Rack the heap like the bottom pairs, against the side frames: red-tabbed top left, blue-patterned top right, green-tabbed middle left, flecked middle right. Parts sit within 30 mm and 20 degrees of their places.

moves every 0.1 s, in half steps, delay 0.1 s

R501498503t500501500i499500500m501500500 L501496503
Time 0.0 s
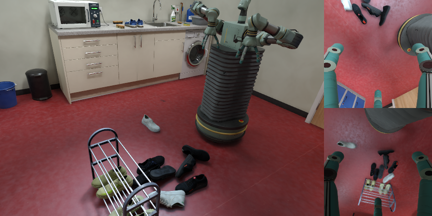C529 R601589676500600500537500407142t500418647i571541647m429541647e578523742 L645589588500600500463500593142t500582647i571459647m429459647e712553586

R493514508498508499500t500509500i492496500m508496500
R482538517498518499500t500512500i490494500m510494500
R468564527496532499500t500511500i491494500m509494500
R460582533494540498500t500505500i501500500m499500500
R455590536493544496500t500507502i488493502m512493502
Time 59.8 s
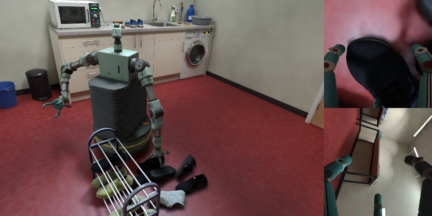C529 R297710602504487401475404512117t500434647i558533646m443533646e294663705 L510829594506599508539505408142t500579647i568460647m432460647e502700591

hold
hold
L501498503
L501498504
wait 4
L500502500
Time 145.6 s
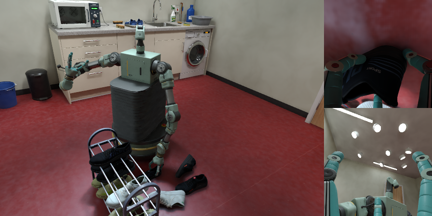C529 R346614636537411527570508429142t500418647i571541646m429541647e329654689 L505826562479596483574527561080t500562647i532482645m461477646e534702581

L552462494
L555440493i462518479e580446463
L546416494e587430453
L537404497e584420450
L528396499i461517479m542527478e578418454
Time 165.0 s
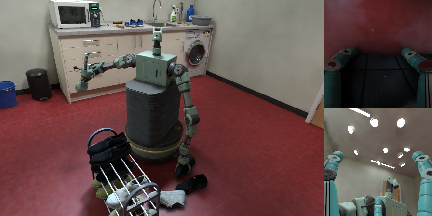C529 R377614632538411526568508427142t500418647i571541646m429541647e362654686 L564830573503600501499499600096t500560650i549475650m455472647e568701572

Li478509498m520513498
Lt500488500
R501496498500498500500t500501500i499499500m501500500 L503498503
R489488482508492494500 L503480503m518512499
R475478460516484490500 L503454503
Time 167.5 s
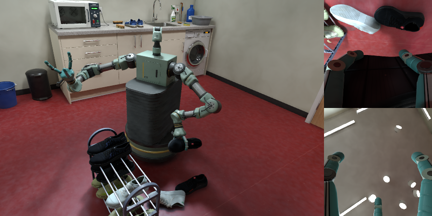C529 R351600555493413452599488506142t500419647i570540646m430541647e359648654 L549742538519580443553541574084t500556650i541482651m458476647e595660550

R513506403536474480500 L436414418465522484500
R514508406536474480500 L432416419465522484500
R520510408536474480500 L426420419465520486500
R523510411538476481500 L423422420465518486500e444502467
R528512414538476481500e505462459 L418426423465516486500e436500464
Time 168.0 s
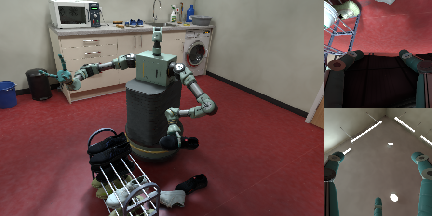C529 R353603533493429430593471520142t500419647i570540646m430541647e360643645 L535724519515561422569550552084t500556650i541482651m458476647e587660544

R531514420538478481500 L416426422465516486500e430498464
R532516422538478481500 L412426427465514486500e426500467
R533518425538478481500 L411426431465512486500e424500469
R538516428538480481500 L409424438463512484500e419500471
R540518435540480481500 L404420445461510483500e416498473
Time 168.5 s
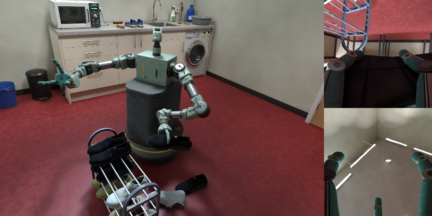C529 R360607514498452412584451525142t500419647i570540646m430541647e361636637 L517708502511537408579553530084t500556650i541482651m458476647e573660537

R545518441540482481500 L400416457460510481500
R543520445542482482500 L399414469461510479500
R548520449542484482500 L396414483462512475500
R549520453542484482500 L394416495463512473500
R553520461542486482500 L393422507465514472500e417508496
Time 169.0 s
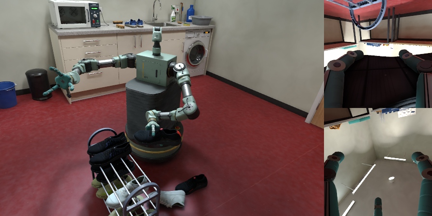C529 R368613500506479402572434519142t500419647i570540646m430541647e363627629 L496690493506508401588547509084t500556650i541482651m458476647e555660533

R552520469542486482500 L389426516465514472500e420512501
R552518475544488483500 L387432524468516470500e421510504
R555516480544490483500 L383438529468516469500
R554514484544492483500 L380444532470518469500
R556514491545492483500 L379450534473518468500
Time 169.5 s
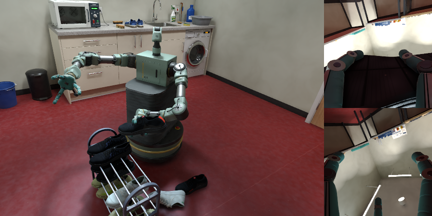C529 R379619493515508402561421503142t500419647i570540646m430541647e368610622 L471675495495482402596527490084t500556650i541482651m458476647e538662533

R556514497545492483500 L377456535475520469500e395448499
R556512504545494485500e538452468 L377460535475520469500e394440503
R556510508545496485500 L376464537476520471500e392434509
R554508514545498485500 L376466537476520471500e394434516
R556504521545498485500 L379468536478520472500e396432523
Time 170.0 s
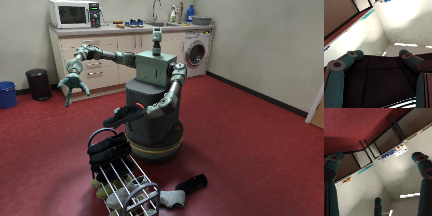C529 R391624492523537410552417479142t500419647i570540646m430541647e376597616 L444666503476466409597501474084t500556650i541482651m458476647e516653533

R556500527547500486500 L384472533480520472500e405436528
R557498531547502486500 L395474531483518475500e424450528
R556494533546502488500 L413478526486516479500
R556492540546504488500 L444486517
R557486544546506488500 L474492508496506492500
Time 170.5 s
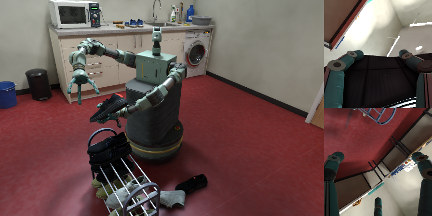C529 R402625497528562427542423451142t500419647i570540646m430541647e385586611 L420660510457459419590479463084t500556650i541482651m458476647e497641538

R558482548546508488500
R557480550546508488500
R558476555545508490500
R559472557544510489500
R558470559544510489500
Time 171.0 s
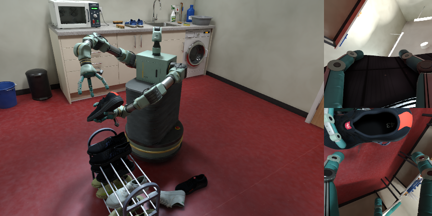C529 R414623508532580450533441426142t500419647i570540646m430541647e395576608 L416660511454459421589475461084t500556650i541482651m458476647e495640540

R557468559541512490500e541482484
R550470552539510492500e535492482
R544474546532510494500
R528482530520506496500
hold
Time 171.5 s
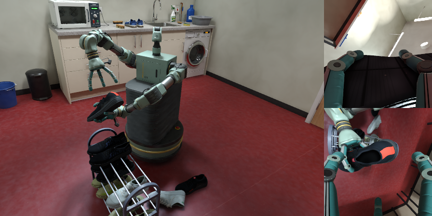C529 R425617520535589472523463410142t500419647i570540646m430541647e403571607 L416660511454459421589475461084t500556650i541482651m458476647e495640539

R506496506504500499500
R501498503
hold
hold
hold
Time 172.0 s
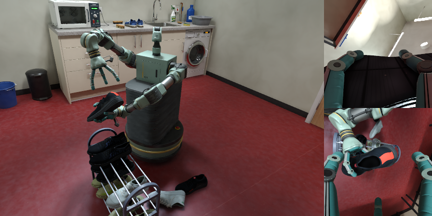C529 R427616522535590476521467408142t500419647i570540646m430541647e404570606 L416660511454459421589475461084t500556650i541482651m458476647e495640539

hold
R503498503 L503494503
hold
L503494503
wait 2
R511510504493508502500
R522522503486516504500
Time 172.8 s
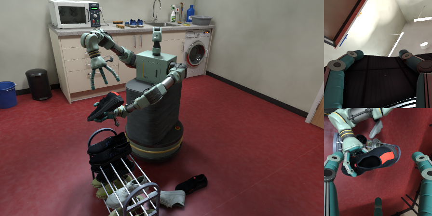C529 R427616522535590476521467408142t500419647i570540646m430541647e404570606 L416659511454459421589475461084t500556650i541482651m458476647e495640539

R532532504482522505500
R537536504479524506500
R540542499479524506500e509472524
R542548493480524504500e553452513
R534552486484520503500e570456498
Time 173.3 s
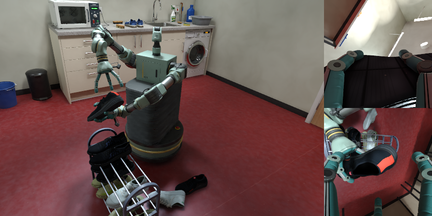C529 R433624521527587459508456411142t500419647i570540646m430541647e402565613 L416660511454459421589475461084t500556650i541482651m458476647e495640539

R525552481489514503500e569474481
R518552477493508502500e547502467
R516552471e530520459
R515548473
R513542475
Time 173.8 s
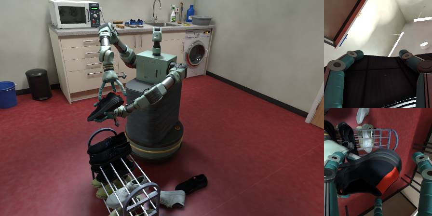C529 R438636516522585452501450413142t500419647i570540646m430541647e414560611 L416660511454459421589475461084t500556650i541482651m458476647e495640539

R509528484
hold
hold
hold
Rt500503500i496498500m503498500
Rt500512500i489494500m510494500
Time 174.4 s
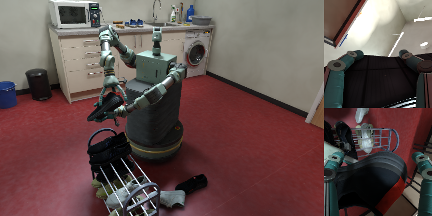C529 R440641513522585452501450413142t500419647i570540646m431541647e415563606 L416659511454459421589475461084t500556650i541482651m458476647e495640539

Rt500512500i489494500m510494500
Rt500510500i490494500m509494500
Rt500506500i490494500m509494500
Rt500505500i489494500m509494500
Rt500505499i500499500m509495499
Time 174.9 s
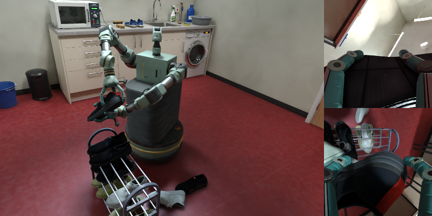C529 R440641513522585451501450413112t500435647i555532646m445531647e415563606 L416659511454459421589475461084t500556650i541482651m458475647e495640539

Rt500507500i502501501m510495500
Rt500508500i502501500m510494500
Rt500508500m511494500
Rt500508500m506497500
Rt500507500m499501500
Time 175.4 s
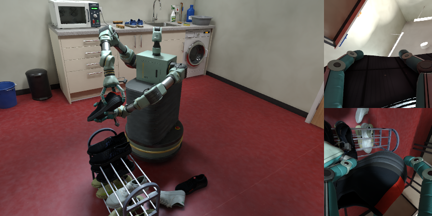C529 R440641513522585451501450413096t500446647i556532646m457525647e415563606 L416659511454459421589475461083t500556650i541482651m458475647e495640539

Rt500506500
Rt500494500i498499501m501499500
Rt500506499i481489500m519488496
Rt500522496i462478495m535479489
Rt500536491i449471486m546473478
Ri452475487
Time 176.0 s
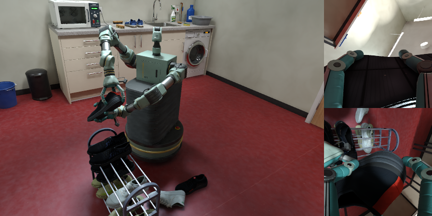C529 R440641513522585451502450413087t500450646i551527647m459523646e416563606 L416660512454459421589475461083t500556650i541482651m459475647e495640539

Ri455477487
Ri458479488m545474478
Rt500532491m545473478
Ri460481489
Li484500499m514511499
hold
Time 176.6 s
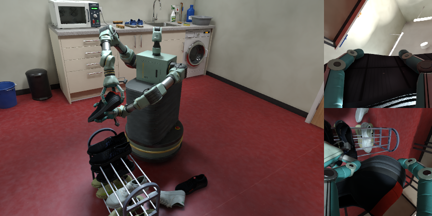C529 R440641513521585451501450414081t500453646i545524646m459524646e416563606 L416660512455459421589475462083t500556650i543484651m461475647e495640539

Ri461482489m545471477 Li483499498m514512499
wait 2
Rt500517497i477490497m527482492
Rt500502500i497499500m503498500
Rt500499500i501501500m499501500 Lm513513499
Rt500498500i501501500m499501500
Rt500497500i501501500m498501500
Rt500492500i504502500m495502500
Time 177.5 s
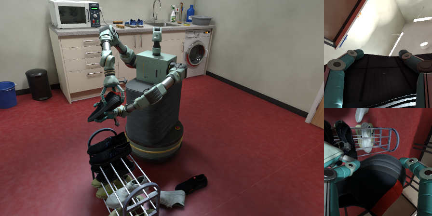C529 R440641513521585451501450414087t500451646i549526647m456526646e416563606 L416660512455459421589475462082t500556650i542483650m461476647e495640539

Rt500484500i511507500m486507500 Li486501499m516511499
Rt500478500i520513499m481511500
Rt500478500i523515497m479512500 Lm516510498
Rt500487501i512508499
Rt500492500i502502500
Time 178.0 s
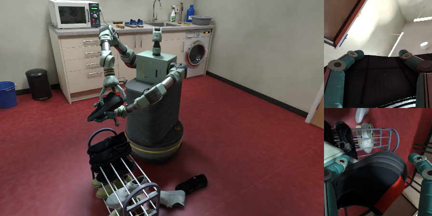C529 R440641513522585452501450413133t500427647i568539646m437536647e415563606 L416659511454459421589475461082t500556650i540483651m460476647e495640539

Rt500495499
Rt500498499
hold
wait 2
R500488506
R494470517
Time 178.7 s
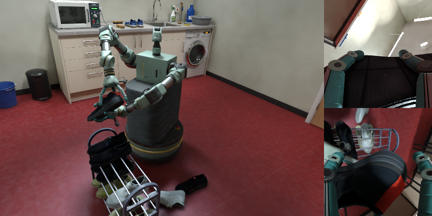C529 R440641513522585452501450413142t500419646i571541646m430540646e415563606 L416659511454459421589475461082t500556650i540482651m460476647e495640539

R491456527
R488450530
R492458525
R495472515
hold
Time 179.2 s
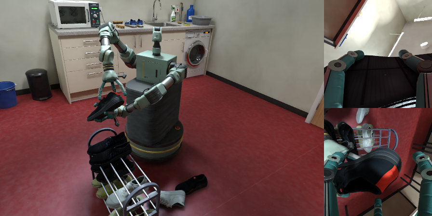C529 R438634517522585451501450414142t500419646i571541646m430540646e414559612 L416659512454459421589475461082t500556650i540482651m460476647e495640539

hold
hold
R496510499494498506500
R493522496487496513500
R496534488487496513500
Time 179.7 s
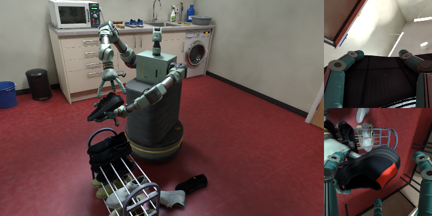C529 R437633518521584450503449414142t500419646i571541646m430540646e414558613 L416660511454459421589475461082t500556650i540482651m460476647e495640539

R501536484491498508500
R502528486
R504514493
hold
hold
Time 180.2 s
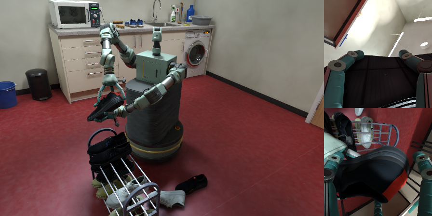C529 R437639515518582446506445417142t500419646i571541646m430540646e416560610 L416660511454459421589475461082t500556650i540482651m460476647e495640539

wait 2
Rt500509500i492495500m508495500
Rt500513500i489493500m511494500
Rt500511500i489494500m510494500
Rt500507500i490494500m510494500
Rt500505500i501501500m511494500
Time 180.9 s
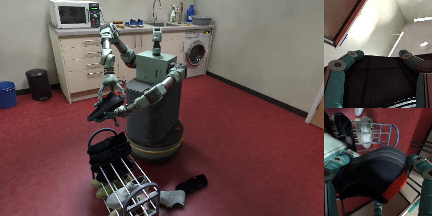C529 R437639515518582446506445417123t500431647i562536646m440535647e416560610 L416659511454459421589475461082t500556650i540482651m460475647e495640539

Rt500505500m511494500
R499498502t500505500m510494500
Rt500507500m510494500
Rt500507500m510494500
Rt500507500m510494500
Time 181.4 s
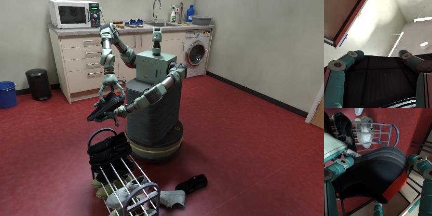C529 R437639515518582446506445417107t500440647i563536646m455526647e416560610 L416660511454459421589475461082t500555650i540482651m460476647e495640539

Rt500506500m510494500
Rt500494500m510494500
Rt500501500i489493502m508495498
Rt500518498i469482501m524486491
Rt500535494i451472495m538478479
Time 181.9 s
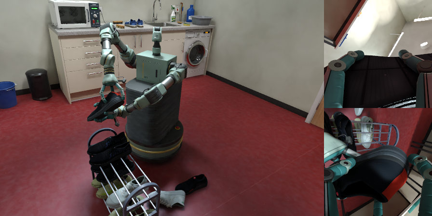C529 R437639515518582446506445417098t500441647i563536646m465520647e416560610 L416660511454459421589476461082t500556650i540482651m460476647e495640539

Rt500537492i447470491m542477475
Ri449472491 L502496501501500498500
Rt500533493m542477475
Rt500530493i449475490
Rt500528494m542477475 L502494501
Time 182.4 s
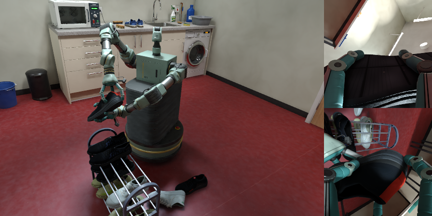C529 R437639515518582446506444417086t500451646i557530647m466519646e416560610 L416660512455459421589476461083t500556650i540483651m459475647e495640540

hold
Ri450478490
hold
Ri450480490m543477475
Lt500492501
Ri449482490 Lt500497501i495495500m507508502
Rm542478477 Lt500509499i511486499m490497503
Ri449482490m541478478 Lt500517497i522479496m478491500
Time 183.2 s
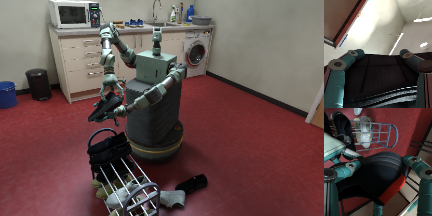C529 R437639515518582445506444418083t500453646i556530648m466519646e416559610 L416660512455459421589476462086t500558650i542484651m458472647e495640539

Lt500519496i524479495m479491498
Rt500525494i449483490m543477475 Lt500515496i520484494m482493497
Rt500524494m545477474 L500498500500500500500t500509497i513490495m489496497
Ri450484490m545479475 Lt500505497m498500499
L499498502t500503498m503501500
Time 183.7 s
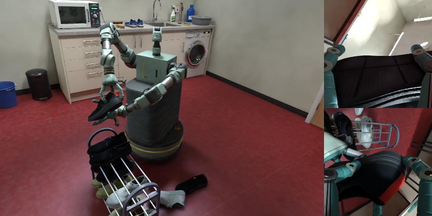C529 R437640515518582446507445417082t500453646i554530648m465517646e416560610 L416659511454459421589475461142t500580646i570459645m431461646e495640539

Lt500501499i499500500m504501501
Lt500495502i498501501
Rt499523495m545481476 Lt500493503i496502502
Lt500493504i492505504m505503502
Lt500492503i488508505m510506503
